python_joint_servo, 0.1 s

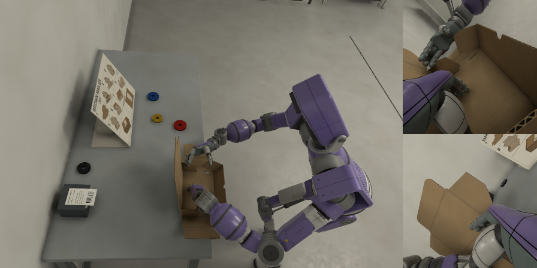R joints 40 37 -25 95 139 -27 -7, 535 -91 894, 6 99 10, 100 -6 0, 86, tips 15 -1 126, 20 97 127, 4 104 125, -10 100 121. L joints 77 28 -47 87 72 -72 -53, 552 58 800, 17 3 -98, -3 100 2, 96, tips 15 12 123, 21 -106 124, 1 -109 126, -13 -107 122. Torso joints 374. Base. Camera 683 691 2054, -11 -63 -77, -99 4 11
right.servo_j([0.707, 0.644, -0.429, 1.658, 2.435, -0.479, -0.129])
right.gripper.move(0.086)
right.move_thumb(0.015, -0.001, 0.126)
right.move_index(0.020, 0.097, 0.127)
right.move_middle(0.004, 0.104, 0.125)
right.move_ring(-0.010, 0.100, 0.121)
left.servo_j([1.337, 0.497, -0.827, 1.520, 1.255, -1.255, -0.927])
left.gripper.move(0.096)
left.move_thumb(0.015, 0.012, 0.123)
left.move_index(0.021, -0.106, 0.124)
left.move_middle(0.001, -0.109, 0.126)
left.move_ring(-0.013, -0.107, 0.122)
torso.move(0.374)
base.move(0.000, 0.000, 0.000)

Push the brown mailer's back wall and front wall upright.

right.servo_j([0.707, 0.640, -0.433, 1.651, 2.435, -0.480, -0.125])
right.gripper.move(0.048)
right.move_thumb(0.016, 0.031, 0.125)
right.move_index(0.020, 0.083, 0.128)
right.move_middle(0.004, 0.094, 0.126)
right.move_ring(-0.013, 0.099, 0.122)
left.servo_j([1.370, 0.513, -0.819, 1.589, 1.258, -1.314, -0.854])
left.move_index(0.021, -0.105, 0.124)
left.move_middle(0.003, -0.108, 0.126)
left.move_ring(-0.013, -0.107, 0.121)
